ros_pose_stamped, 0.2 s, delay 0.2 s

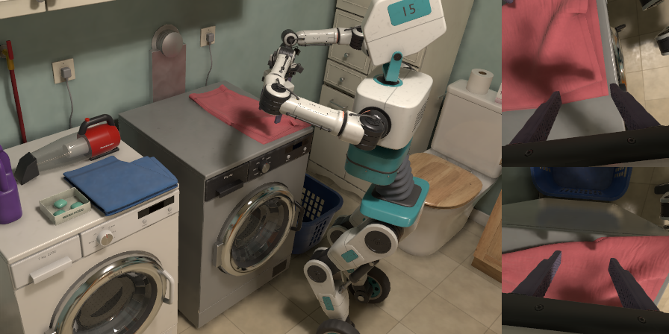R 573 -205 919, 6 16 -98, -93 37 0, 83. L 483 33 963, 16 -6 -98, -92 36 -17, 86. Base. Camera -262 1729 1937, 36 -75 -56, -88 -48 8
right_pose: {position: {x: 0.5735, y: -0.2053, z: 0.9191}, orientation: {x: -0.560, y: 0.824, z: 0.050, w: 0.071}}
right_gripper: {position: 0.0828}
left_pose: {position: {x: 0.4828, y: 0.0325, z: 0.9632}, orientation: {x: -0.560, y: 0.824, z: -0.071, w: 0.050}}
left_gripper: {position: 0.0856}
base: {forward: 0.0000, left: 0.0000, turn_left: 0.000}

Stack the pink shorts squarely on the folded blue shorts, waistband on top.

right_pose: {position: {x: 0.5870, y: -0.1605, z: 0.9189}, orientation: {x: -0.592, y: 0.801, z: 0.054, w: 0.072}}
left_pose: {position: {x: 0.4790, y: 0.0698, z: 0.9636}, orientation: {x: -0.592, y: 0.801, z: -0.071, w: 0.053}}
base: {forward: 0.0000, left: 0.0000, turn_left: -0.068}
